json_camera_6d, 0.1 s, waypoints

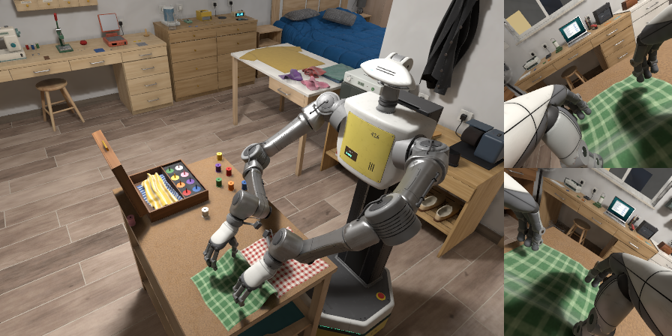R -102 339 1221, 1 86 51, -80 31 -51, 72, tips 11 7 134, 25 95 135, 6 95 135, -11 96 131. L -11 414 1123, -11 76 64, 81 -31 50, 71, tips 11 -7 134, 25 -95 136, 6 -95 136, -11 -95 132. Base. Camera 1054, 2 -81 -59
{"right": {"position": [-0.102, 0.339, 1.221], "rotation": [0.594, 0.402, -0.697, -0.804, 0.312, -0.505], "gripper": 0.072, "thumb": [0.011, 0.007, 0.134], "index": [0.025, 0.095, 0.135], "middle": [0.006, 0.095, 0.135], "ring": [-0.011, 0.096, 0.131]}, "left": {"position": [-0.011, 0.414, 1.123], "rotation": [-0.583, -0.570, 0.579, 0.806, -0.312, 0.503], "gripper": 0.071, "thumb": [0.011, -0.007, 0.134], "index": [0.025, -0.095, 0.136], "middle": [0.006, -0.095, 0.136], "ring": [-0.011, -0.095, 0.132]}, "base": [0.000, 0.000, 0.000]}

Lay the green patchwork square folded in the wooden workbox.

{"right": {"position": [-0.111, 0.356, 1.226], "rotation": [0.594, 0.401, -0.697, -0.804, 0.311, -0.506], "gripper": 0.072, "thumb": [0.012, 0.007, 0.134], "index": [0.025, 0.095, 0.135], "middle": [0.006, 0.095, 0.135], "ring": [-0.011, 0.096, 0.131]}, "left": {"position": [-0.020, 0.430, 1.129], "rotation": [-0.576, -0.576, 0.580, 0.810, -0.307, 0.499], "gripper": 0.071, "thumb": [0.011, -0.007, 0.134], "index": [0.025, -0.095, 0.136], "middle": [0.006, -0.094, 0.135], "ring": [-0.011, -0.095, 0.132]}, "base": [0.000, 0.000, 0.000]}
